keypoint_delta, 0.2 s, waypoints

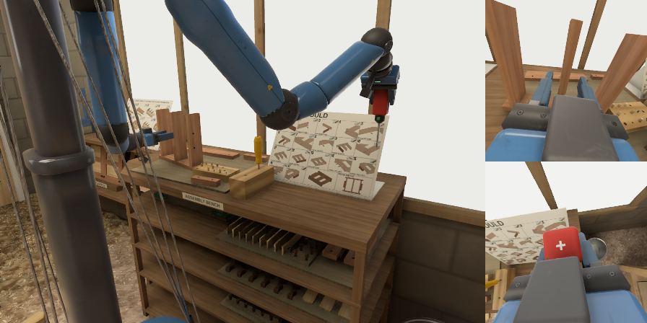R 429 120 985, 39 71 59, 83 0 -55, 46. L -351 295 1388, 73 0 69, 69 0 -73, 50. Base. Camera 455, -1 30 95, 100 3 0

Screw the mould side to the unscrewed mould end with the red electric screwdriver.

R499499500509500495493500505 L508500508 B500500500
